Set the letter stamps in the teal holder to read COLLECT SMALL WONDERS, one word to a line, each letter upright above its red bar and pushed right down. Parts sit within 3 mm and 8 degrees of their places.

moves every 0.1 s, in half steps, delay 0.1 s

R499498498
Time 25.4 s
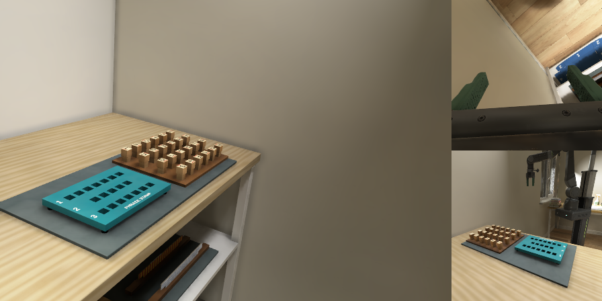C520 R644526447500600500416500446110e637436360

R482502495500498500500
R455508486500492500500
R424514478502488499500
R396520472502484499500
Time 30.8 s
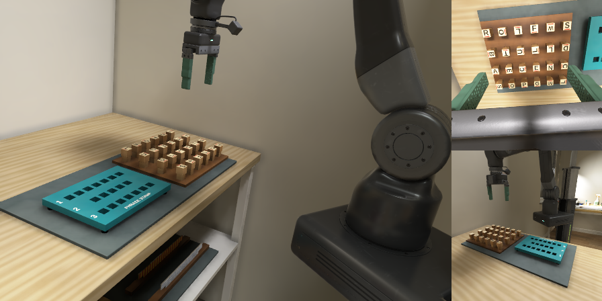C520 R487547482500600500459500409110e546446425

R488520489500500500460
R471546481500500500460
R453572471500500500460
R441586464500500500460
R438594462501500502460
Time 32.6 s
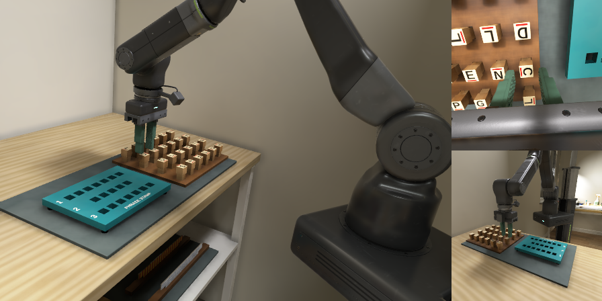C520 R459589465500600500459500409032e514467426

R503530501
R502518499500500500468
R503508498
hold
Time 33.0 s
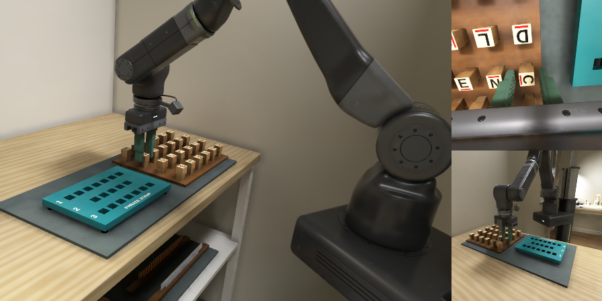C520 R459595465500600500459500409032e512470427

hold
hold
hold
R503494501
R503476501
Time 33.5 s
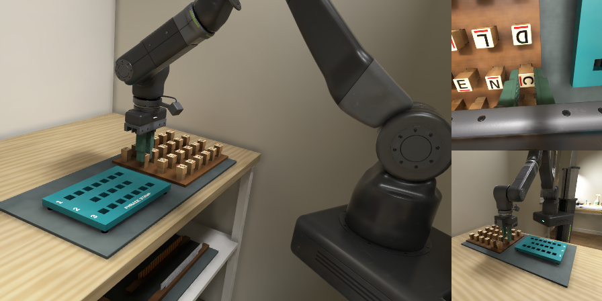C520 R459595465500600500459500409019e512470427

R502456499
R501438494500502500500
R498432489500508500500
R491444470500522500500
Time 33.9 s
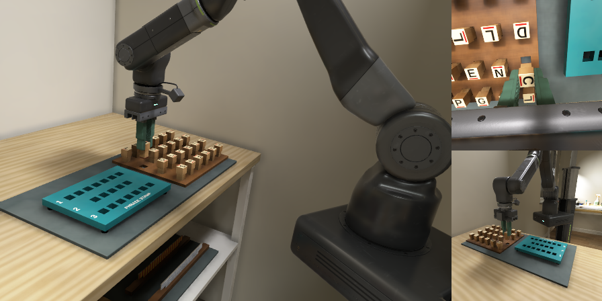C520 R459585465500600500458500409019e515466426

R479464449500540500500
R470482424500558500500
R463494405500574500500
R460498397500580500500
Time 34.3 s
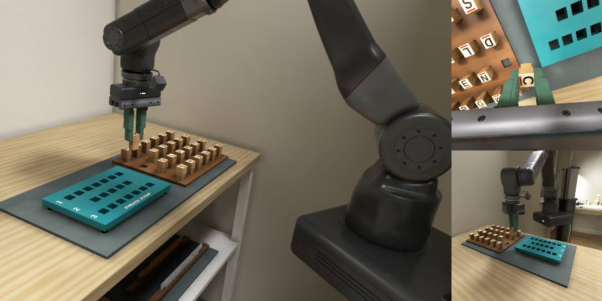C520 R453579452500600501430501429019e517462419

R458498397500582500500
R458498397498582501500
R459500395498582501500
R460502397500582500500
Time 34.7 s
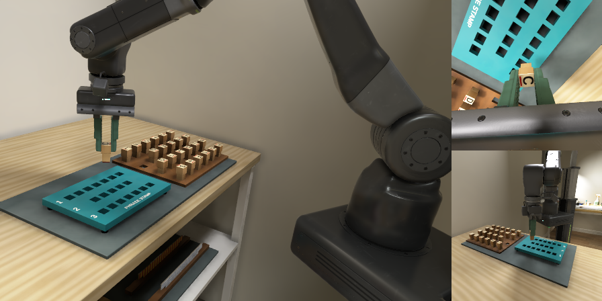C520 R444579430501600500402501482019e513463407

R460508400501580502500
R467516419499566503500
R478520443498548501500
R491514470498526501500
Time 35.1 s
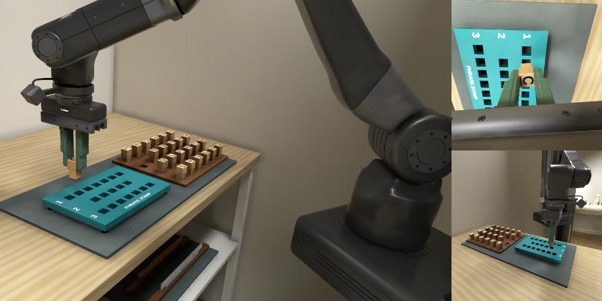C520 R436582410500600500406500534019e509467396

hold
hold
hold
R503514501
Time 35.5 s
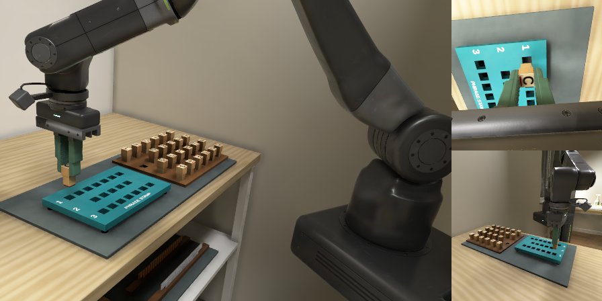C520 R435583408500600500409500541019e508468395

R503530501
R501532502
R503524501
R502520499
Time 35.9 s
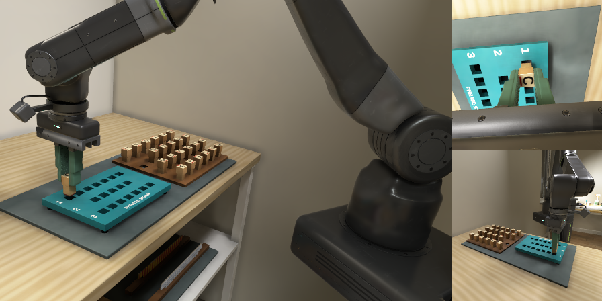C520 R435589408500600500409500541019e506471395

R502518499
R502512499
hold
hold
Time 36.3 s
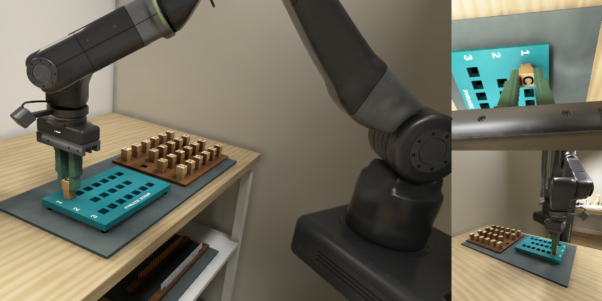C520 R435591408500600500409500541019e504472394

R503510501
R503512501
R503522501
R503534501
R503538498
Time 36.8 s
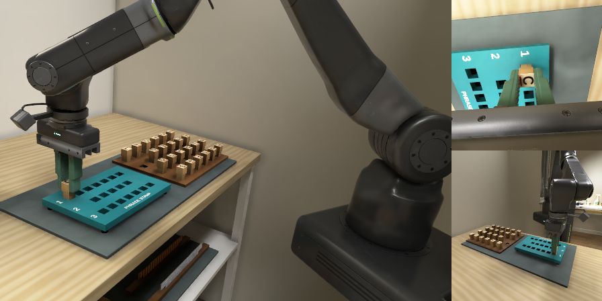C520 R435592408500600500409500541019e504473394

R503532498
hold
R503516501500500500510
R503508501499500498509
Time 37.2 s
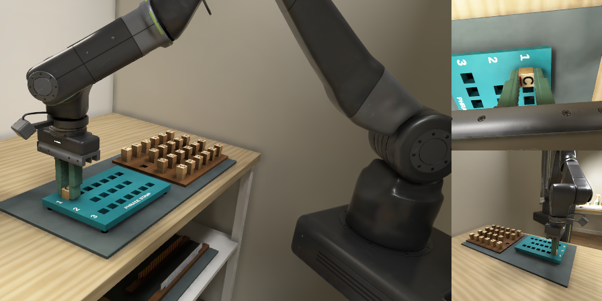C520 R435595408500600500409500541019e502475394

R503500501499500498514
R503498501
hold
hold
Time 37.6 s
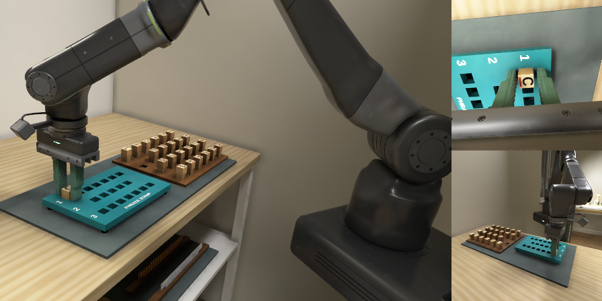C520 R435596408500600500409500541030e502475394

R502494499
R502476499
R503456501
R505452504500498500500
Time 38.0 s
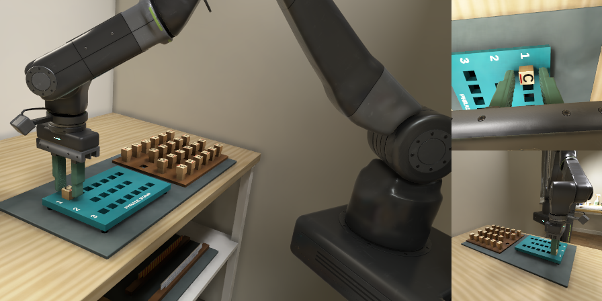C520 R435592408501600500409501541033e503474394

R506462513500494500500
R511476536500484500500
R519484564500472500500
R529492598500458500500
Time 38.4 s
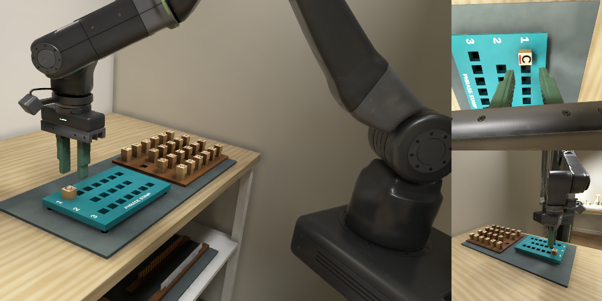C520 R436585414501600500405500532033e507469396

R537496621500448500500
R539498632500442500500
R539498632501440502500
R540498629501440502500
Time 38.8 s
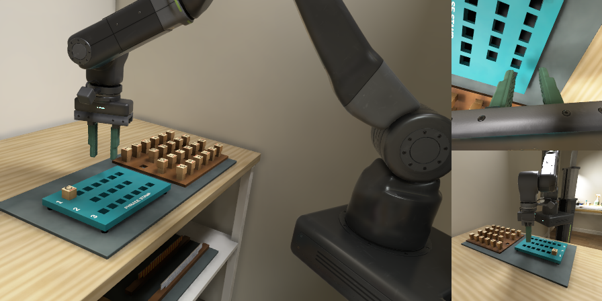C520 R443585439500600500400500494033e509468409

R540498629502442499500
R539500632502442499500
R539500632500440500500
R541498631500440500500
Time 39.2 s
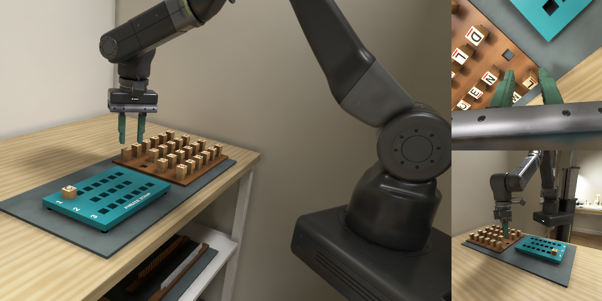C520 R452585468500600500412500452033e512469425

R540498629503442501500
R538502630503442501500
R537510626500442500500
R532518603500452500500
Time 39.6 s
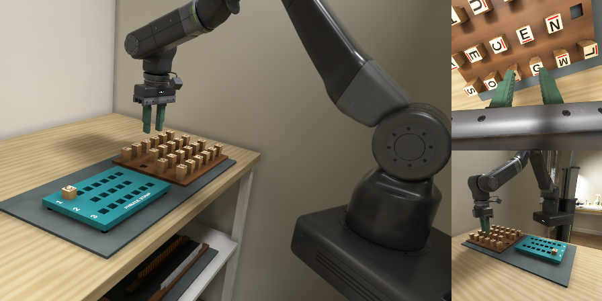C520 R460585496500600500441500419033e515474440

R523522573501466502500
R514514536503482501500
R505504511
hold
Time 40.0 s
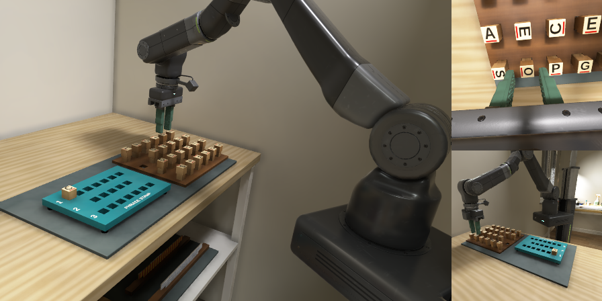C520 R464589510500600500459500409033e516480451

hold
R502516499
R502532499
R502530499
